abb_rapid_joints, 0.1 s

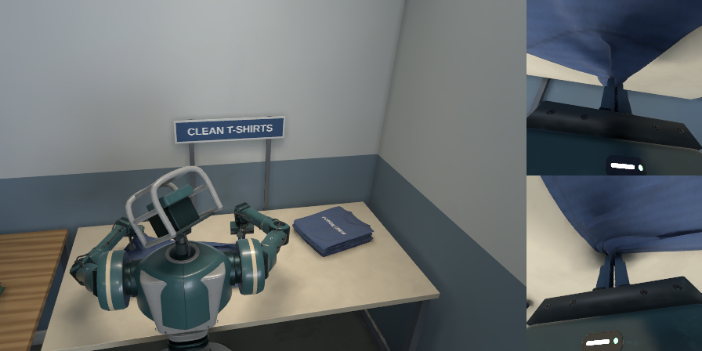R joints 74 32 -84 56 -105 71 -151, 628 -274 827, 18 -1 -98, 5 100 0, 5. L joints 56 29 -53 65 40 -53 23, 704 229 862, 67 -8 -74, 13 99 0, 2. Torso joints 385. Base. Camera -985 -22 2045, 87 -19 -46, -19 -98 3
T_ROB_R: MoveAbsJ [73.8,32.0,-84.0,56.3,-105.0,71.0,-151.3], vmax, fine, tool0;
T_ROB_R: g_MoveTo 5.0;
T_ROB_L: MoveAbsJ [55.8,28.5,-53.0,65.0,40.0,-53.2,23.2], vmax, fine, tool0;
T_ROB_L: g_MoveTo 2.5;
Set_torso [384.8];
Set_base [0.0,0.0,0.0];

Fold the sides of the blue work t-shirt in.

T_ROB_R: g_MoveTo 15.0;
T_ROB_L: MoveAbsJ [55.8,28.5,-53.0,65.1,39.9,-53.3,23.3], vmax, fine, tool0;
T_ROB_L: g_MoveTo 0.9;
Set_base [-0.1,0.0,0.0];
